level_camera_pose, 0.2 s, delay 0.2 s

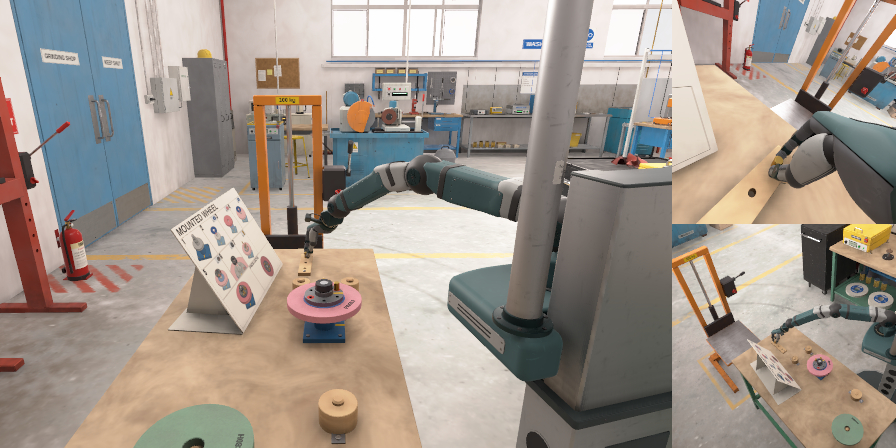R -100 543 1351, -32 94 -9, -28 0 96, 2, tips 15 34 125, 16 58 126, 6 43 73. Base. Camera 572, 0 31 95, 100 0 0
R475636588468594491472500596002t500500500i500500500m500500500 B500500500

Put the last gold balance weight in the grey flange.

R475630587468594491472500596000t502517494i503484494m500500496
